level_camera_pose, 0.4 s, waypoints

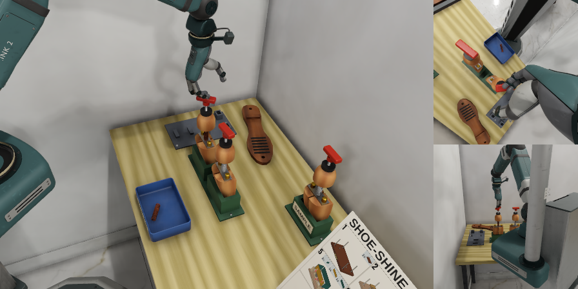R 14 592 849, 54 80 27, -72 60 -36, 48, tips 15 17 124, 21 80 126, 4 80 126. Base. Camera 1687, 3 69 72, 100 -4 0
R504648462554580527428560464048t500500500i500500500m500500500 B500500500

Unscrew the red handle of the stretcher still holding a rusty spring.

R504646460560580498420560501054t499500500i501506500m500505500
